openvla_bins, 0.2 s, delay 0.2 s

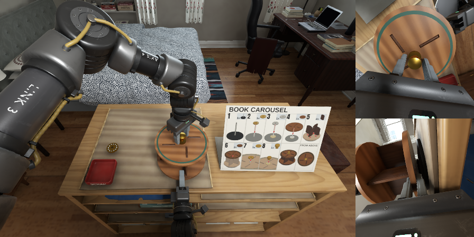R 16 237 728, -1 -72 69, 0 69 72, 12. L 16 73 680, 0 69 73, -69 53 -50, 42. Camera 734, 0 -69 -73

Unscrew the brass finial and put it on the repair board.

128 128 128 128 128 128 0 128 128 128 128 123 123 0
